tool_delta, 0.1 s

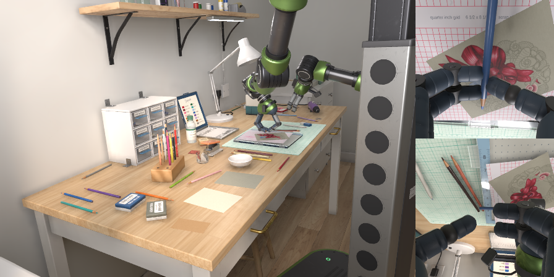R 366 317 1469, -27 91 32, -53 14 -84, 17, tips 0 -17 129, 12 17 131, -12 17 131. L 248 415 1457, 0 100 0, 84 0 -55, 1, tips 0 9 128, 12 -9 129, -12 -9 129. Base. Camera 1188, -2 28 96, 100 6 0

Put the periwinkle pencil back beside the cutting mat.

R500500500500500500501t500500500i500500500m500500500 L500499511500500500499t500488492i500512493m500511493 B500500500
